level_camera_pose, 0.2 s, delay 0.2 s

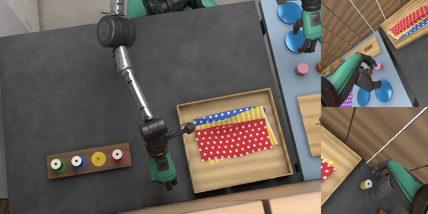R 28 1242 99, 0 100 0, 26 0 -96, 47, tips 14 16 124, 24 78 126, 6 77 125, -10 40 66, -21 39 59. L 466 1204 526, 0 100 1, -30 -1 95, 46, tips 15 -16 124, 24 -77 125, 6 -77 125, -10 -40 66, -21 -39 59. Base. Camera 1327, 1 97 24, 100 -1 0
R507810275500600500526500404047t500500500i500500500m500500500r500500500l500500500 L616801381500600501470499595046t500500500i500500500m500500500r500500500l500500500 B500500500

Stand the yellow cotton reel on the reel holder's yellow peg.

R505816275500600500526500404047t500499500l499500500 L617801381500600501470499595046l501500500
